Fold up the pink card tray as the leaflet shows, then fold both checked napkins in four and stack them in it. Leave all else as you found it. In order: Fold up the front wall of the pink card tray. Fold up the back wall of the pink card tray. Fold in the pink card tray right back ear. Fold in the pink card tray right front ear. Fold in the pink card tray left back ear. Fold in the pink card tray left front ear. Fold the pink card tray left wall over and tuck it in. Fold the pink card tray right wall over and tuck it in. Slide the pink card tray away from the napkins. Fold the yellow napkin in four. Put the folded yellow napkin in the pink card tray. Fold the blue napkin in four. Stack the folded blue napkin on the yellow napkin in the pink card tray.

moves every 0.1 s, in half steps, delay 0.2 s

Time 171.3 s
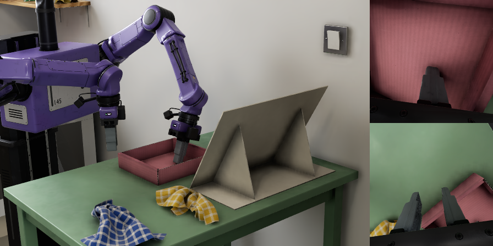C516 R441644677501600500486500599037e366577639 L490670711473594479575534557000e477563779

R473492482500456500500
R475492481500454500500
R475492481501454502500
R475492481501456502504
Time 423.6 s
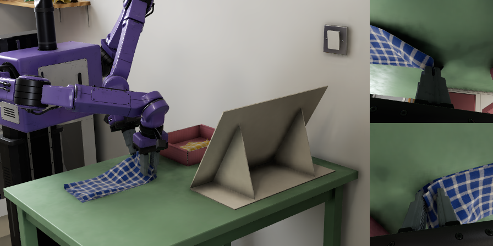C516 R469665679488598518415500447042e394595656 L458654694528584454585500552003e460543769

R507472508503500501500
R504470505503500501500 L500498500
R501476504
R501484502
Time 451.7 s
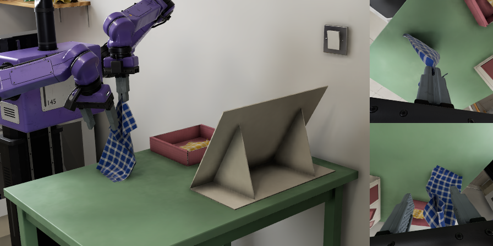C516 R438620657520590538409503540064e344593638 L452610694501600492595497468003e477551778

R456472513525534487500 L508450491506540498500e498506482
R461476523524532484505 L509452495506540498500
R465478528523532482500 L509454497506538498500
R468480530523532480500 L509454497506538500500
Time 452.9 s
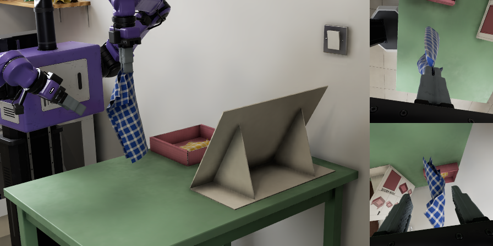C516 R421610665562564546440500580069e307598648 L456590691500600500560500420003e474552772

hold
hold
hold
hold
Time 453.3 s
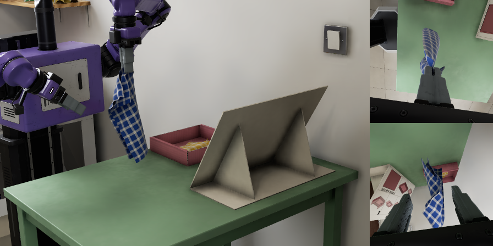C516 R421610665562564546440500580069e307598648 L456590691500600500560500420003e474552772

hold
hold
hold
hold
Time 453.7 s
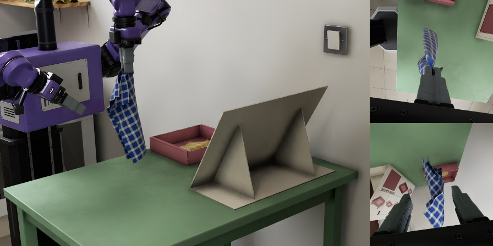C516 R421610665562564546440500580069e307598648 L456590691500600500560500420003e474552772

hold
hold
hold
hold
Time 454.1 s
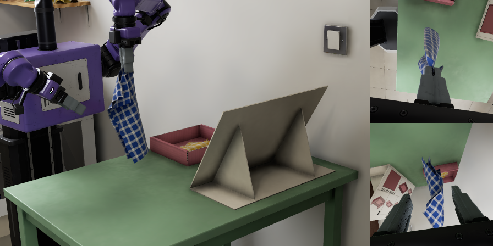C516 R421610665562564546440500580069e307598648 L456590691500600500560500420003e474552772

hold
hold
hold
hold
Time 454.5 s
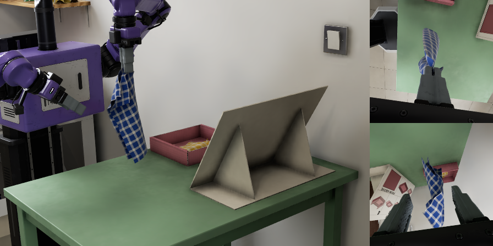C516 R421610665562564546440500580069e307598648 L456590691500600500560500420003e474552772

hold
hold
hold
hold
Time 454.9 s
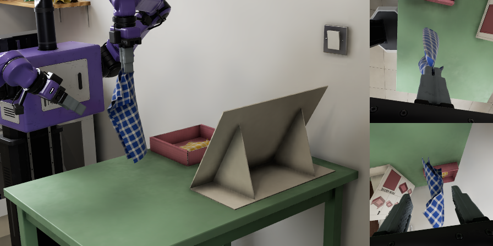C516 R421610665562564546440500580069e307598648 L456590691500600500560500420003e474552772

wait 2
R501500502
R501498504503500501500
R504494507507502502500 L500498500500502500500
R507492508512504504500
R508490510514504504500 L500500500500506500500
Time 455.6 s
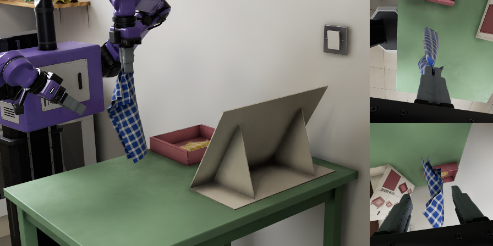C516 R421609666561564547441498580069e307598648 L456590691500600500560500420003e474552772

R508488510515504506500 L501500502500508500500
R508488512515504506500 L501500502500512500500
R508488512515504506500 L501500502500516500500
R508488512514504504500 L500500500500522500500
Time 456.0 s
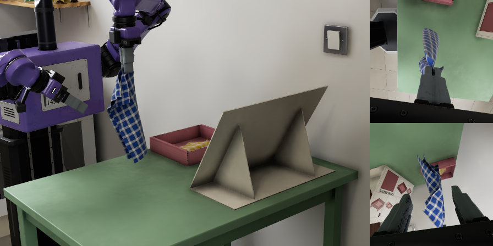C516 R422608668561561551443489581069e309598647 L456590691500600500556500417003e474552772

R508488510514504504500 L500500500500526500500e511514494
R508488512514504504500 L500500500500534500500
R508488512515502506500 L500500500500540500500
R508488512515502506500 L500500500500548500500
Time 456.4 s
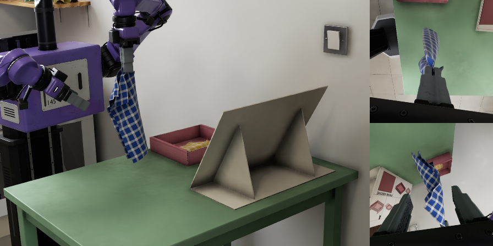C516 R424605670560559554445481581069e310597646 L456590691500600500543500410003e476554771

R508488512515504506500 L500500500500554500500
R508488510514504504500 L500500500500560500500e515526489
R508488512514504504500 L500500500500564500500
R510488511515504506500 L500500500500570500500
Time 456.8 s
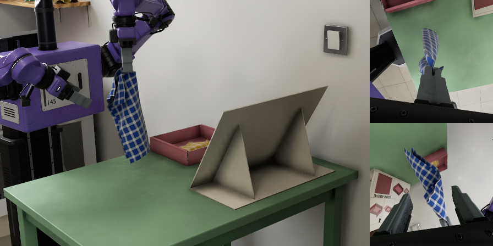C516 R425603672559556558448472581069e312597645 L456590691500600500512500401003e478557769

R510488511515504506500 L500500500500572500500
R508488510515504506500 L501500502500564500500e513526487
R508488510514504504500 L498500501500554500500
R508488512514504504500 L498500501499554498500
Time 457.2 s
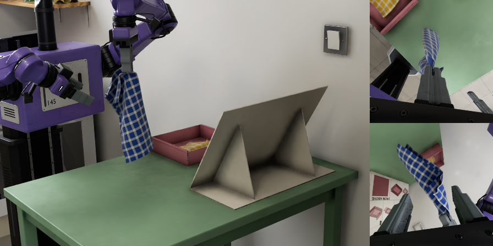C516 R427601674559552561451463579069e314597644 L456590691500600500470500405003e480562767

R508488512514504504500 L500500500499562498500
R508488512515504506500 L500500500500568500500
R508488512515504506500 L500500500500568500500e504512492
R510488511514504504500 L500500500500562500500e501502497
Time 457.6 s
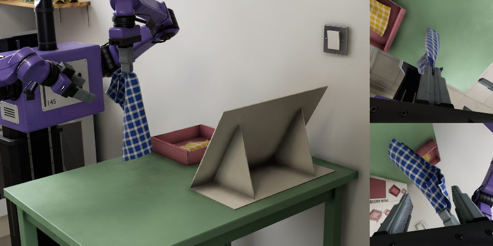C516 R428599676559549564454455577069e315596644 L456590691500600500438500422003e482565765

R509488509514504504500 L501500502500556500500
R508488510514504504500 L501498502500550500500e500500500
R508488512515504506500 L500500500500544500500e498498501
R511490513514502504500 L500500500500536500500
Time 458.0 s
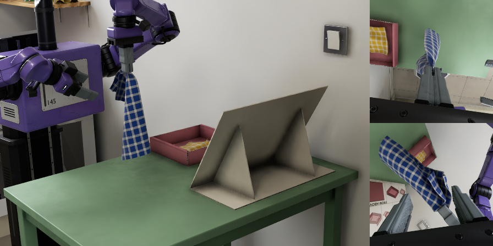C516 R430597678560544567458446573069e317596643 L456590691500600500412500452003e482566765

R513492515512502504500 L500500500500530500500
R517502520 L500500500500524500500
R521510527504502501497 L500500500500518500500
R528516533 L500500500500512500500e499494503
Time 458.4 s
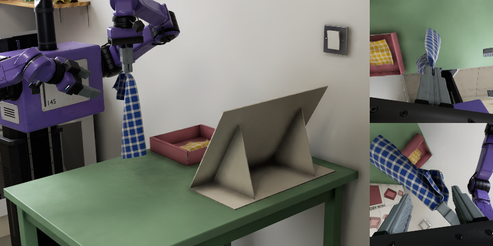C516 R432596680559541569460441570069e319596642 L456590691500600500406500467003e482567764

R528518535e528506491 L501500502500510500500
R528520535500500500500
R528520533 L501498502500504500500
R521514525
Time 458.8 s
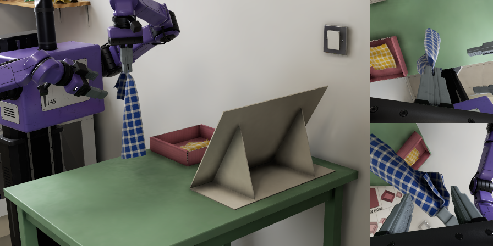C516 R437599686560541569460440570066e323597641 L456590691500600500404500474003e482566765

R514508516 L500500500
hold
hold
hold
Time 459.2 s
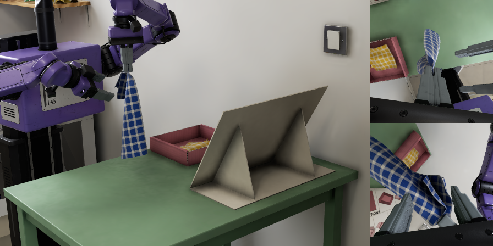C516 R440601689560541569460440570066e326597640 L456590691500600500403500474003e482566765

hold
hold
hold
hold
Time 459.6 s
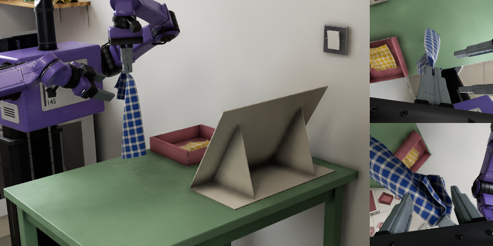C516 R440601689560541569460440570066e326597640 L456590691500600500403500474003e482566765

hold
hold
R501502504497500499500
R503502509491500497497
R506504519480500492500
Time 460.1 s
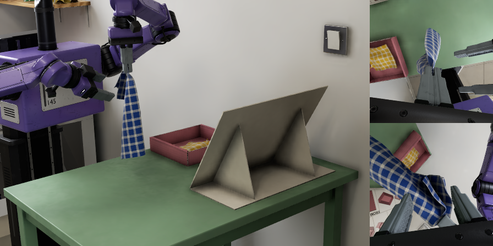C516 R440601689560541569460441570066e326597640 L456590691500600500403500474003e482566765

R511504526472500486496
R513506532467500484500
R515506533465498484500
R516508530473498488500
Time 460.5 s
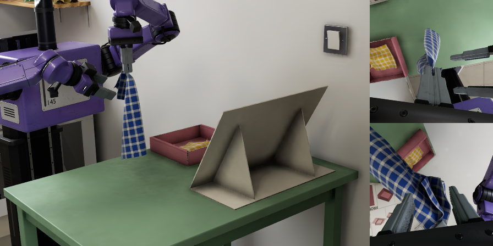C516 R442602693563546563456454577061e328595640 L456590691500600500403500474003e482566765

R516510524482500491500
R517512520
R518512515
R518512515
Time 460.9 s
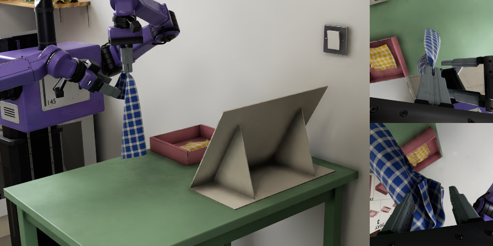C516 R445604698565550557453468582061e331592639 L456590691500600500403500474003e482566765

R515512514e522504497
R511508509e518506498
R506506506
hold
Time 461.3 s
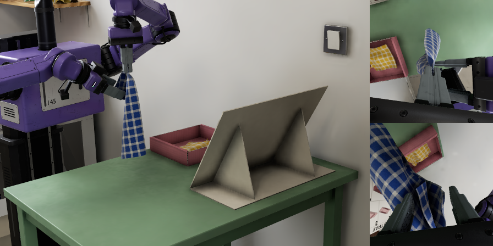C516 R448606701565550557453468582061e335593638 L456590691500600500403500474003e482566765

R501500502500500500487
R501500502
R501500504500500500486
R502502506
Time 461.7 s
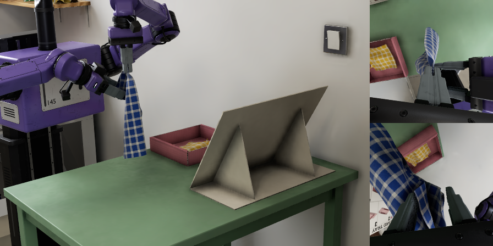C516 R448606701565550557453468582048e335593638 L456590691500600500403500474003e482566765

R504504507500500500490
R504504507
R504502507
hold
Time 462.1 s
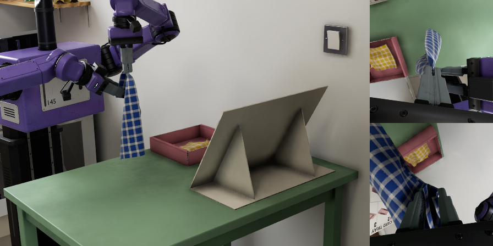C516 R448607702565550557453468582026e336593638 L456590691500600500403500474003e482566765

R501500504
hold
hold
hold
hold
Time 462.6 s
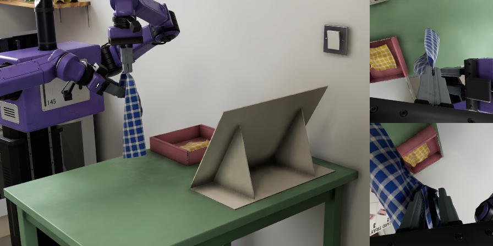C516 R449607703565550557453467582026e337593638 L456590691500600500403500474003e482566765

hold
hold
hold
hold
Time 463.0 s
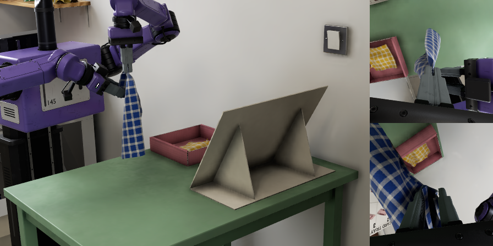C516 R449607703565550557453468582026e337593638 L456590691500600500403500474003e482566765

hold
R501498504500500500497
R505496509500500500490
R506496513500500500495
R508496512500500500492
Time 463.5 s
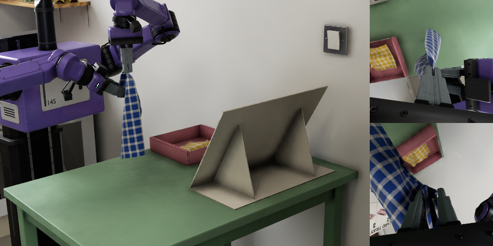C516 R449606704565550557453468582016e338592638 L456590691500600500403500474003e482566765

R506498511500500500497
R505498509
hold
hold
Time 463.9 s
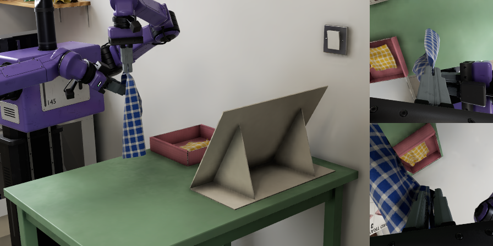C516 R450606705565550557453468582015e339591638 L456590691500600500403500474003e482566765

hold
R500500500500500500493
R500500500500500500493
R500500500500500500495
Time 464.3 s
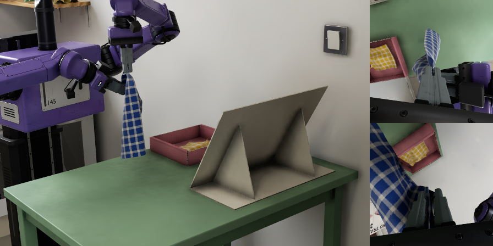C516 R450606705565550557453468582006e340591638 L456590691500600500403500474003e482566765

hold
hold
hold
hold
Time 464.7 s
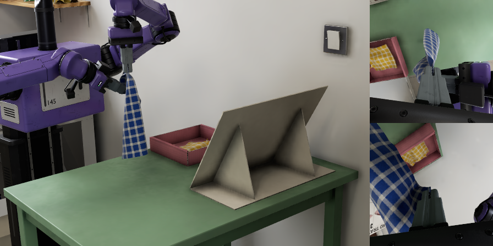C516 R451606705565550557453468582002e340591638 L456590691500600500403500474003e482566765

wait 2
L500498500500498500500
R499498498499500503500 L502498499500494500500
R499496496497502503500 L505498496500488500500
R498494494496504506500 L507498496501480502500
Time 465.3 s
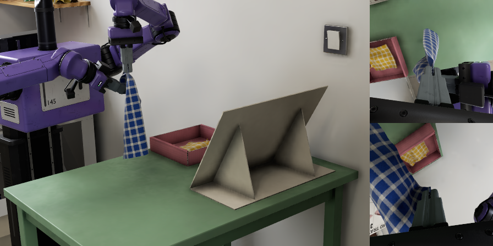C516 R450606705565550557453468582002e340591638 L456590691500600500404500473003e482566765

R497494492496504506500 L509500495501476502500
R497494491496504506500 L509498495501474502500
R497492491496504508500 L511498494501472502500
R497492491494504508500 L511498494501472502500
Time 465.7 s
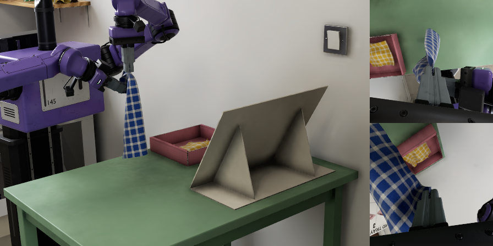C516 R450605704565553554456468584002e340589639 L457589691499600500407500462003e481564765

R497490491492504509500 L511498494501472502500e496496499
R497490491492504509500 L511498494501472502500e495496497
R496490489493504511500 L511498494501472502500e496494499
R496490489493506511500 L511498494503472501500e494492500
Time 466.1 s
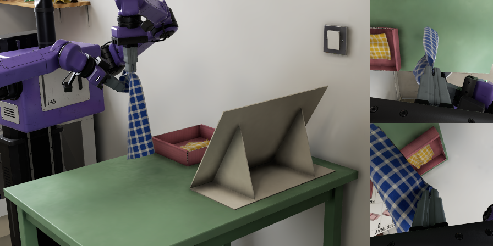C516 R450604702563558551460469586002e340586639 L459589689498600501415499447003e480563765

R496490487493506511500 L511498494503472501500e494492500
R496490487491506511500 L509498495500472500500e496494499
R496490487491506511500 L511498494500472500500
R497490486491506511500 L511498494501472502500
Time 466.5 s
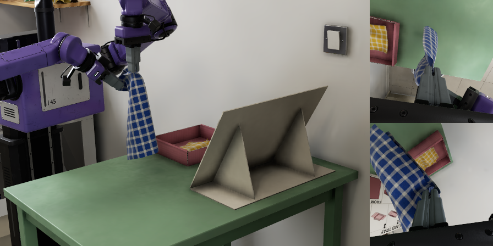C516 R449602700561564546464470589002e341582640 L461589688497600502426499433003e479562765

R497490486491506511500 L511498494501472502500
R497488484491506511500 L511498494501472502500
R497488484491506511500 L511498494501472502500
R497488484492506513500 L511498494501472502500
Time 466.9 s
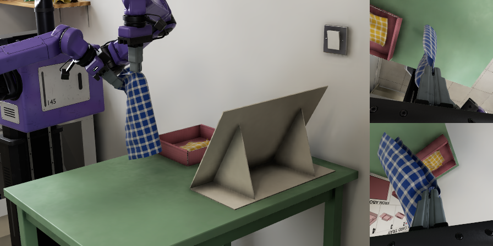C516 R448600697558571540470473591002e342579641 L463589687496600501438498421003e478561765

R497490484492508513500 L511498494501472502500
R498490482490508514500 L513498494500472500500
R498488482490508514500e515480508 L511498494500472500500
R500486481490506514500 L511498494502472499500
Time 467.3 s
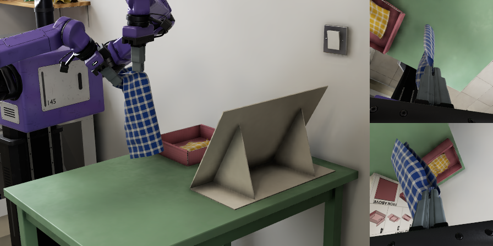C516 R448598694554577534476475594002e344574642 L464588686494600501453498412003e477559765

R500486481490506514500 L513498494503472501500
R499486479489506512500 L513498494503472501500
R501488478489508512500 L513498494500472500500
R501488478490508514500 L513498494500472500500
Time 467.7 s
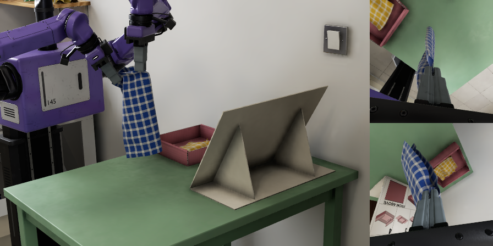C516 R448596691548583527482479596002e347570644 L466588685493600501469499405003e475558764

R502486480489508516500 L515498493500472500500
R504484480489508516500 L517500494500474500500
R506482479487510517500 L517500494500478500500
R508480480485510518500 L516498492500482500500
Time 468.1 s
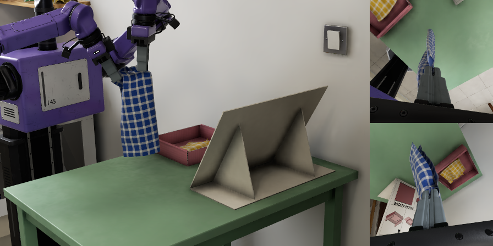C516 R449594687541589520488484598002e351565647 L468588684491600500485499401003e474557764

R509478482485510520500 L516498492502486499500
R510478486485510520500 L518498492501490497500
R509478489485512520500 L518500492e498508488
R510480492485510520500 L516500492
